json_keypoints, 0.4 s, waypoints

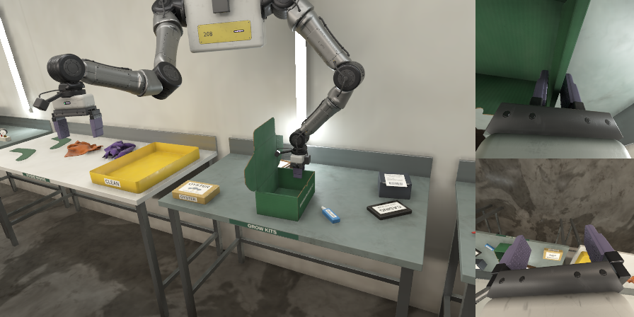R 629 -333 485, 8 0 -100, 1 -100 0, 94. L 54 275 85, -1 -3 -100, -95 32 0, 24. Base. Camera 1422 249 710, -92 -17 -36, -14 99 -9
{"right": {"points": [618.8, -332.8, 605.1, 628.2, -275.6, 485.5, 628.9, -389.6, 485.4]}, "left": {"points": [54.9, 279.0, 205.0, 33.0, 281.9, 85.1, 74.8, 268.0, 85.2]}, "base": [0.0, 0.0, 0.000]}

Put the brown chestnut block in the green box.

{"right": {"points": [619.1, -332.3, 605.1, 628.5, -275.2, 485.6, 629.2, -389.2, 485.5]}, "left": {"points": [54.4, 277.8, 240.8, 24.4, 283.4, 120.8, 82.4, 264.1, 121.0]}, "base": [0.0, 0.1, 0.000]}
